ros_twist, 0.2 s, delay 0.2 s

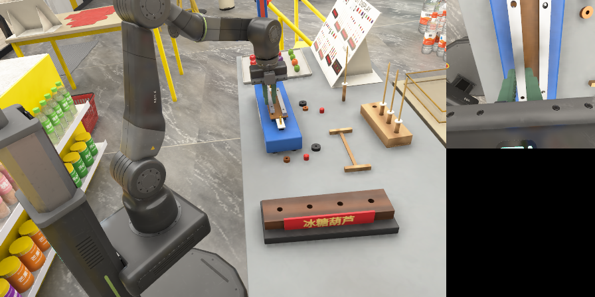R 533 -89 104, 0 0 -100, 72 -69 0, 13. Base. Camera -206 -726 664, 50 63 -60, 70 -70 -15

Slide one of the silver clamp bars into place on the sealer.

twist: {linear: {x: -0.004, y: -0.003, z: -0.003}, angular: {x: 0.00, y: 0.00, z: 0.00}}
gripper: {position: 0.000}
cmd_vel: {linear: {x: 0.000, y: 0.000}, angular: {z: 0.00}}
